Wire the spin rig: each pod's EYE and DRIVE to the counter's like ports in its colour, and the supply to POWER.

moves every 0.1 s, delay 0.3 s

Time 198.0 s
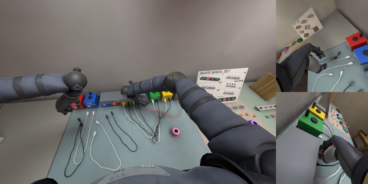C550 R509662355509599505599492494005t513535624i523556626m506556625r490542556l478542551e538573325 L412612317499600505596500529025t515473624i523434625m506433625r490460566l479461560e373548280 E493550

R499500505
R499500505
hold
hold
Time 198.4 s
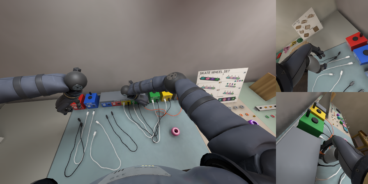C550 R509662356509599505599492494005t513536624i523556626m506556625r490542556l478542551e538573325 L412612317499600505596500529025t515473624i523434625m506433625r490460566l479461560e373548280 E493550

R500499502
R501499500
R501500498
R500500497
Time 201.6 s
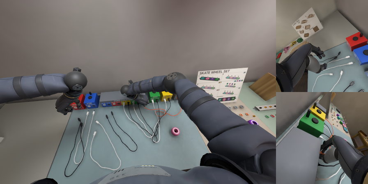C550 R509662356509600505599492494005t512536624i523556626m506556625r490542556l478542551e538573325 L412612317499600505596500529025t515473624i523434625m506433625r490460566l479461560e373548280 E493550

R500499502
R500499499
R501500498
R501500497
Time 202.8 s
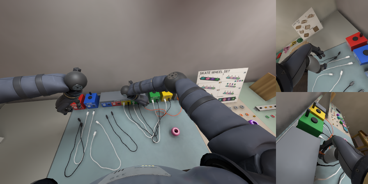C550 R509662355509599505599492494005t513536624i523556626m506556625r490542556l478542551e538573325 L412612317499600505596500529025t515473624i523434625m506433625r490460566l479461560e373548280 E493550

R500499505
hold
hold
hold
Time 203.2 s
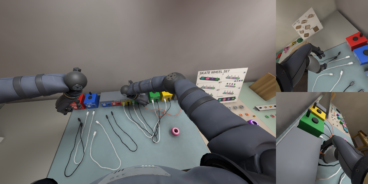C550 R508662356509600505599491494005t512536624i523556626m506556625r490542556l478542551e537574325 L412612317499600505596500529025t515473624i523434625m506433625r490460566l479461560e373548280 E493550

R500499497
R501498489
R502496479501500501500
R503494472502500501500
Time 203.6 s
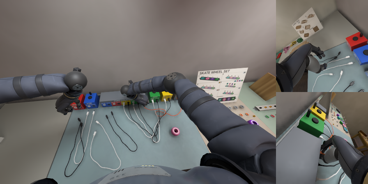C550 R509662356509599505599492494005t512536624i523556626m506556625r490542556l478542551e537574325 L412612317499600505596500529025t515473624i523434625m506433625r490460566l479461560e373548280 E493550

R504493470504501500500
R504492470505501500500
R503494473505500501500
R502495477504500501500
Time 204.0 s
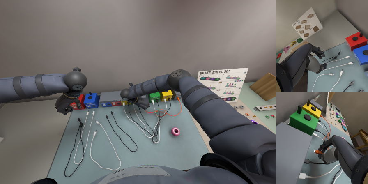C550 R509660346508599508600493494005t513536624i523556626m506556625r490542556l478542551e542571326 L412612317499600505596500529025t515473624i523434625m506433625r490460566l479461560e373548279 E493550

R502496484
R502497490501500500500
R501499494
Re497498500
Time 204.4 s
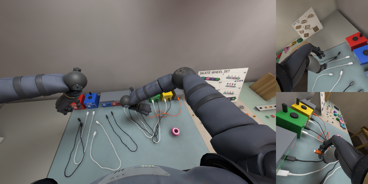C550 R511657336507599515600494493005t513536624i523556626m506556625r490542556l478542551e546568327 L412612317499600505596500529025t515473624i523434625m506433625r490460566l479461560e373548280 E493550

hold
hold
hold
hold
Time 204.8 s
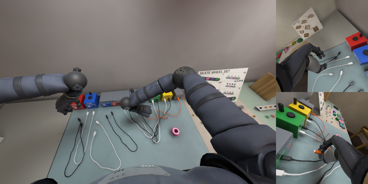C550 R511657334507598516600494494005t513536624i523556626m506556625r490542556l478542551e546568327 L412612317499600505596500529025t515473624i523434625m506433625r490460566l479461560e373548280 E493550

R499502509498501500500
R498504520497501499500
R497505525496501499500
R497506526496501500500
R497506527496501500500
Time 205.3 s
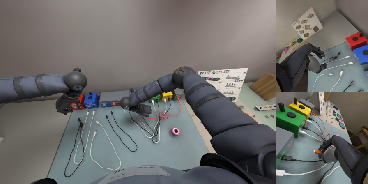C550 R511657335507599515600494493005t513536624i523556626m506556625r490542556l478542551e545568327 L412612317499600505596500529025t515473624i523434625m506433625r490460566l479461560e373548280 E493550

R497506527496501500500
R497504523497500500500
R497502518
R499501512500500500500
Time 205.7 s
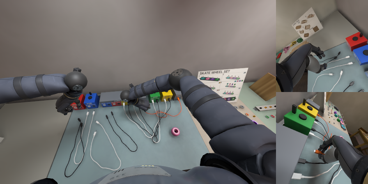C550 R510660346508599508599492492005t513536624i523556626m506556625r490542556l478542551e542570326 L412612317499600505596500529025t515473624i523434625m506433625r490460566l479461560e373548280 E493550

R499500508
R499500506
R500500505
R500499505
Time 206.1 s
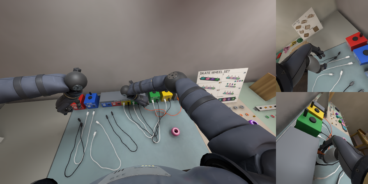C550 R509661355508600505599492492005t513536624i523556626m506556625r490542556l478542551e538573325 L412612317499600505596500529025t515473624i523434625m506433625r490460566l479461560e373548280 E493550

R500500506
R500500506
hold
hold
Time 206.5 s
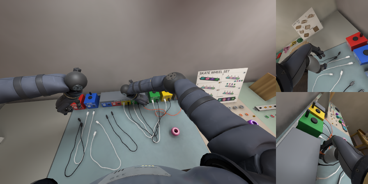C550 R508662356508600504599492492005t512536624i523556626m506556625r490542556l478542551e537573325 L412612317499600505596500529025t515473624i523434625m506433625r490460566l479461560e373548280 E493550

R500499503
R500499501
R501499499
R501500498
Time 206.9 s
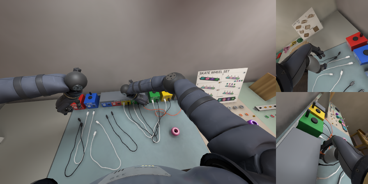C550 R508662357508600504599492492005t512536624i523556626m506556625r490542556l478542551e537574325 L412612317499600505596500529025t515473624i523434625m506433625r490460566l479461560e373548280 E493550

R501501498
R502502499
R502502500
R500501501
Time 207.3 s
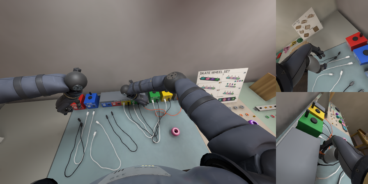C550 R508661355508600505599492492005t513536624i523556626m506556625r490542556l478542551e538573325 L412612317499600505596500529025t515473624i523434625m506433625r490460566l479461560e373548279 E493550

R499500503
R500500505
R500500505
R499499506
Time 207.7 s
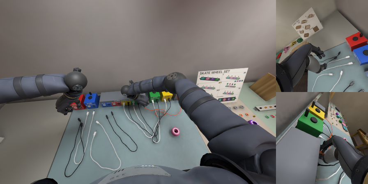C550 R509662355508600505599492492005t513536624i523556626m506556625r490542556l478542551e538573325 L412612317499600505596500529025t515473624i523434625m506433625r490460566l479461560e373548280 E493550

hold
hold
R500500502
R500500500
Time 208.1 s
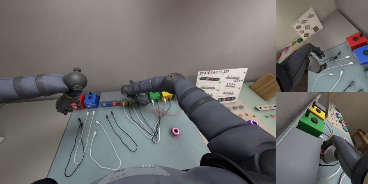C550 R509662357508600504599492492005t511536624i523556626m506557625r490542556l478542551e537574325 L412612317499600505596500529025t515473624i523434625m506433625r490460566l479461560e373548280 E493550

R500499498
R500499497
hold
hold
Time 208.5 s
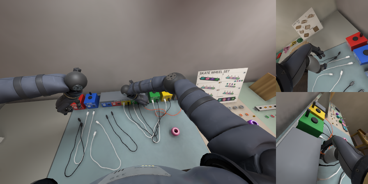C550 R509662356508600505599492492005t512536624i523556626m506557625r490542556l478542551e537574325 L412612317499600505596500529025t515473624i523434625m506433625r490460566l479461560e373548280 E493550

hold
R500500501
R500500503
R500500505
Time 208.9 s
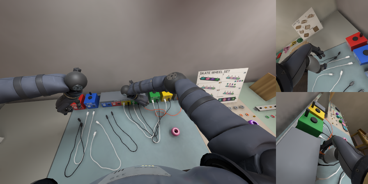C550 R509662355508600505599492492005t513536624i523556626m506556625r490542556l478542551e538573325 L412612317499600505596500529025t515473624i523434625m506433625r490460566l479461560e373548279 E493550

R500500505
R499500506
hold
hold
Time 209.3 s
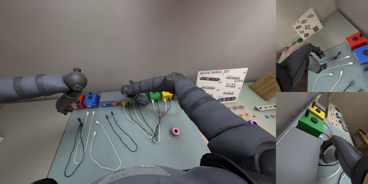C550 R509662356508600505599492492005t512536624i523556626m506556625r490542556l478542551e537574325 L412612317499600505596500529025t515473624i523434625m506433625r490460566l479461560e373548280 E493550

R500499502
R500499500
R500499499
R501499497
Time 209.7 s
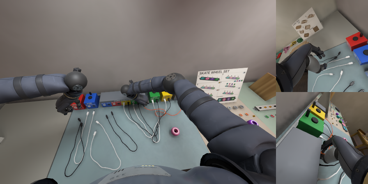C550 R508662357508600504599492492005t511536624i523556626m506557625r490542556l478542551e537574325 L412612317499600505596500529025t515473624i523434625m506433625r490460566l479461560e373548280 E493550

hold
hold
R500500500
R500500501
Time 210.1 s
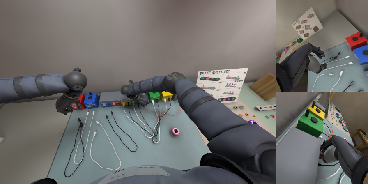C550 R509662356508600505599492492005t512536624i523556626m506556625r490542556l478542551e538573325 L412612317499600505596500529025t515473624i523434625m506433625r490460566l479461560e373548279 E493550

R499500503
R499500505
R499500505
R499500506
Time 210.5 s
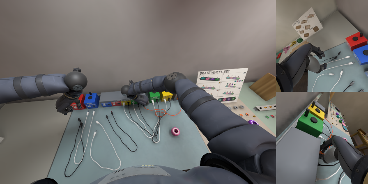C550 R509662356508600505599492492005t512536624i523556626m506556625r490542556l478542551e538573325 L412612317499600505596500529025t515473624i523434625m506433625r490460566l479461560e373548280 E493550

hold
R500499505
hold
hold
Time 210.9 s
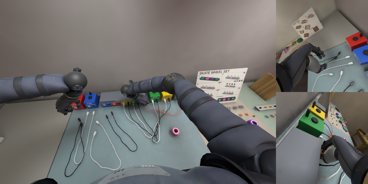C550 R508662357508600504599492492005t511536624i523556626m506557625r490542556l478542551e537574325 L412612317499600505596500529025t515473624i523434625m506433625r490460566l479461560e373548280 E493550

R500499502
R500499500
R500500498
R500500497
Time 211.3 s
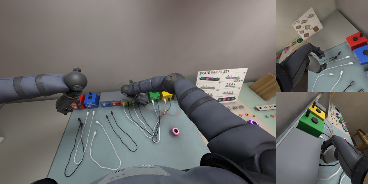C550 R509662357508600504599492492005t511536624i523556626m506557625r490542556l478542551e537574325 L412612317499600505596500529025t515473624i523434625m506433625r490460566l479461560e373548280 E493550

hold
hold
hold
R500500501
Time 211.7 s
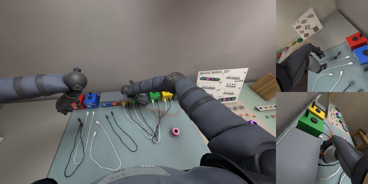C550 R509662355508600505599492492005t513536624i523556626m506556625r490542556l478542551e538573325 L412612317499600505596500529025t515473624i523434625m506433625r490460566l479461560e373548279 E493550

R500500503
R500500505
R499499505
R499499506
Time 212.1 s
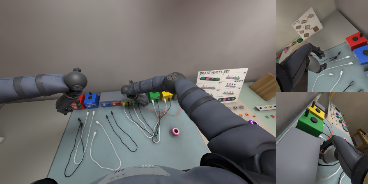C550 R509662356508600505599492492005t512536624i523556626m506556625r490542556l478542551e538574325 L412612317499600505596500529025t515473624i523434625m506433625r490460566l479461560e373548280 E493550

hold
hold
hold
R500499497
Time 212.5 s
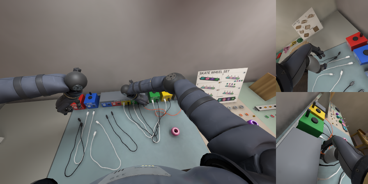C550 R508662357508600504599492492005t511536624i523556626m506557625r490542556l478542551e537574325 L412612317499600505596500529025t515473624i523434625m506433625r490460566l479461560e373548280 E493550

R501497489
R502495479501500500500
R503494471502500500500
R504493468503500500500
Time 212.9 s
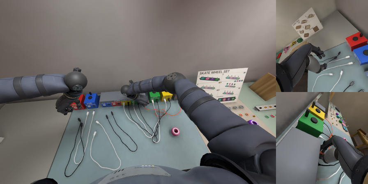C550 R509662355508600505599492492005t512536624i523556626m506556625r490542556l478542551e538574325 L412612317499600505596500529025t515473624i523434625m506433625r490460566l479461560e373548280 E493550

R503493469505500501500
R503494473505500501500
R503495477504500500500
R502496483502501500500
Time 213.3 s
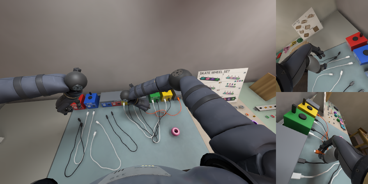C550 R510659343508599509599493492005t512536624i523556626m506556625r490542556l478542551e543570327 L412612317499600505596500529025t515473624i523434625m506433625r490460566l479461560e373548280 E493550

R501497488501501500500
R501498494
R501500498
hold
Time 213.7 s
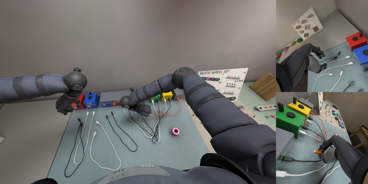C550 R511657334507599515599494491005t512536624i523556626m506556625r490542556l478542551e546568327 L412612317499600505596500529025t515473624i523434625m506433625r490460566l479461560e373548280 E493550

hold
hold
R499502510498500500500
R498504520497500500500
R497506526496501500500
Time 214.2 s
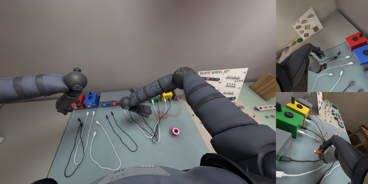C550 R511657333508599515599494491005t512536624i523556626m506556625r490542556l478542551e546568327 L412612317499600505596500529025t515473624i523434625m506433625r490460566l479461560e373548280 E493550

R496507529495501499500
R496507530495501499500
R497507528496501500500
R498505523497501500500
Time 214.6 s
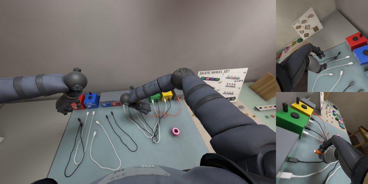C550 R510659340508599511599493490005t512536624i523556626m506556625r490542556l478542551e545570327 L412612317499600505596500529025t515473624i523434625m506433625r490460566l479461560e373548280 E493550

R498502517
R499500512
R499500508
R499500506
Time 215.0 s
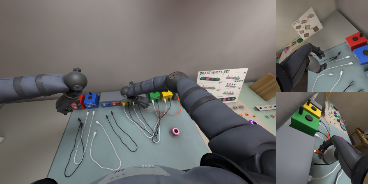C550 R509662352509600503599491489005t512536624i523556626m506556625r490542556l478542551e539573325 L412612317499600505596500529025t515473624i523434625m506433625r490460566l479461560e373548280 E493550

R499499505
R499499506e501505499
R499500506e501507499
R500500506e501503499
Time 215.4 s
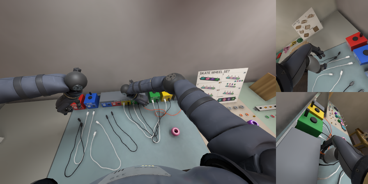C550 R508662356509600503599491489005t512536624i523556626m506556625r490542556l478542551e537574325 L412612317499600505596500529025t515473624i523434625m506433625r490460566l479461560e373548280 E493550

hold
hold
hold
R499499507501504500500
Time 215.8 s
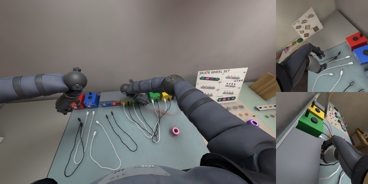C550 R508662357509600503599491489005t511536624i523556626m506557625r490542556l478542551e537576325 L412612317499600505596500529025t515473624i523434625m506433625r490460566l479461560e373548280 E493550

R499499509501507500500e497506497
R498499511501506501500e495508498
R498499513501505501500e495507497
R498499513502504500500e493506497
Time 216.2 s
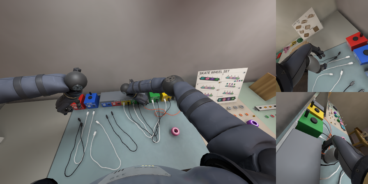C550 R508662357509600502599491485005t510537623i523556626m506557625r490542556l478542551e536577325 L412612317499600505596500529025t515473624i523434625m506433625r490460566l479461560e373548280 E493550

R498499514502504500500e492505497
R498500514502505500500e491506496
R498501515502505500500e490506495
R499501516501501500500e493504496
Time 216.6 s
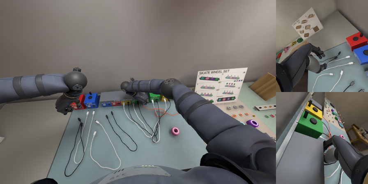C550 R508662359509600501597491478004t508538623i523556626m506559626r490542556l478542551e535580324 L412612317499600506596500529025t515473624i523434625m506433625r490460566l479461560e373548281 E493550

R499501517501498500500e497503497
R499499517500502500500
R498497517500506500500
hold
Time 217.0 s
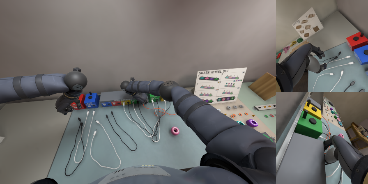C550 R507662361509600502597492475004t507540622i523557626m505560626r490542556l478542551e533583324 L412611318499600506596500529025t515473624i523434625m506433625r490460566l479461560e373548282 E493550

R499498518500502500500e491503496
hold
R499503505499500500500
hold
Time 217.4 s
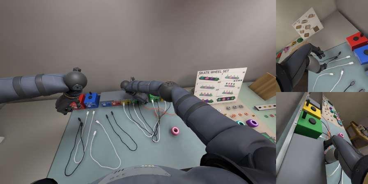C550 R507662361509600502596492473003t506541622i523558626m505562627r490542556l478542551e533583323 L412611318499600506596500529025t515473624i523434625m506433625r490460566l479461560e373548282 E493550

hold
hold
R498502507
hold
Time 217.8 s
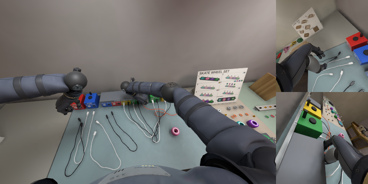C550 R507662359509600503596492475004t507541622i524558626m506561626r490542556l478542551e536585322 L412612317499600505596500529025t515473624i523434625m506433625r490460566l479461560e373548280 E493550

R498502506
R499501505
R499501504
R499501503
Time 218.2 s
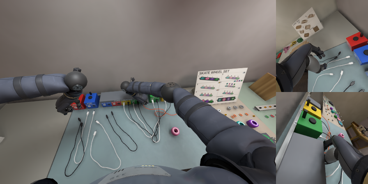C550 R507662360509600503596492475004t508540622i524558626m506561626r490542556l478542551e536585322 L412612317499600506596500529025t515473624i523434625m506433625r490460566l479461560e373548281 E493550

R500501503
R500501503499495500500
R501500503499487500500
R502500502499489500500
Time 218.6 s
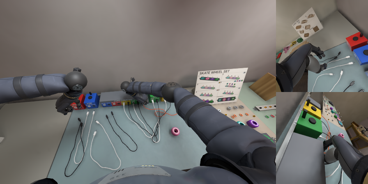C550 R508662359509600503596492475004t508540622i524557626m506560626r490542556l478542551e536585322 L412612317499600505596500529025t515473624i523434625m506433625r490460566l479461560e373548280 E493550

R501500500
R501500500500499500500
hold
hold
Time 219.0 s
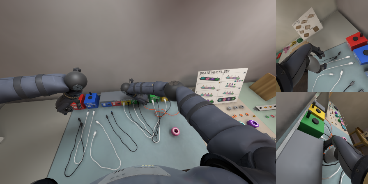C550 R508662358508600503599492487004t510538623i524557626m506558626r490542556l478542551e540583323 L412612317499600505596500529025t515473624i523434625m506433625r490460566l479461560e373548280 E493550

R500501503r500501500
R499501505t506511496i499492497m500494496r500500501l500500501
Rt506500500i500501499m500501499r500499502l501499503
R500499504t505491501i500508499m501507499r500498505l501498507
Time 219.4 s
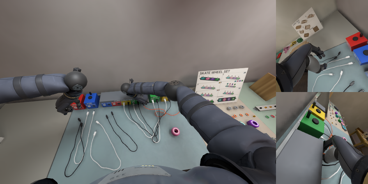C550 R508662358508600503599492488005t510538623i524557626m506558626r490542556l478542551e540583323 L412612317499600505596500529025t515473624i523434625m506433625r490460566l479461560e373548280 E493550

R500491500t505489502i500510500m501508500r500499505l500498505
R501482493t503489501i500509500m501507500l500499503
R502475481i500504500m500503500r500500502l500500502e516480509
R503474472t500499500r500500502e516471510
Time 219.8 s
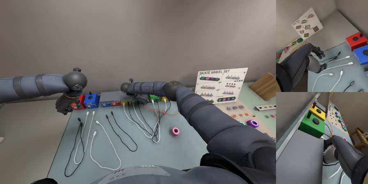C550 R508661359508600503599492488013t513533624i524561625m506563625r490541560l479540555e539583322 L412612317499600505596500529025t515473624i523434625m506433625r490460566l479461560e373548280 E493550

R505478469i500499500r500500502e512470509
R505485470r500500502l501500501e509474506
R503491477r500500502e506485503
R502494485r500500502l500500501e504494501
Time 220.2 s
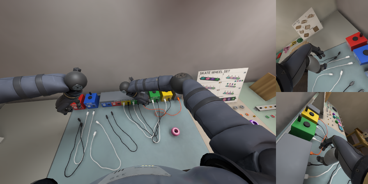C550 R509651350508600504599492488027t515525624i524567625m507567625r490541563l478540558e546575326 L412612317499600505596500529025t515473624i523434625m506433625r490460566l479461560e373548280 E493550

R502497492e500496501
R501499497e498498501
Re499501500
hold
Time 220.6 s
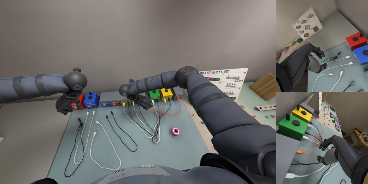C550 R510647341508600503599492488025t515527625i524567625m506567625r490541566l479539559e549568327 L412612317499600505596500529025t515473624i523434625m506433625r490460566l479461560e373548280 E493550

hold
R500500499
hold
hold
